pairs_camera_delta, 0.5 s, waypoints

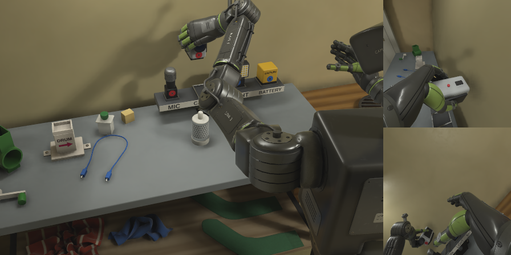R 408 -207 1306, -93 -34 16, 35 -65 67, 96, tips 15 -12 123, 21 106 124, 4 106 125, -13 107 122, -28 104 102. L 8 -283 1430, -20 18 96, 97 -13 23, 53, tips 16 -10 124, 21 -77 125, 4 -79 126, -12 -79 121, -28 -75 109. Base. Camera 926, 0 -79 -61

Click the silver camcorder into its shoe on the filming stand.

R: position x=-1 y=+0 z=-1 rotation rx=+0.1 ry=+0.0 rz=+0.0 | L: position x=+27 y=+88 z=+53 rotation rx=-0.2 ry=+1.0 rz=+0.7 grip=-15 thumb thumb_x=+0 thumb_y=-30 thumb_z=-6 index index_x=-1 index_y=+15 index_z=-3 middle middle_x=+1 middle_y=+12 middle_z=-3 ring ring_x=+0 ring_y=+3 ring_z=-1 little little_x=+0 little_y=+2 little_z=+0
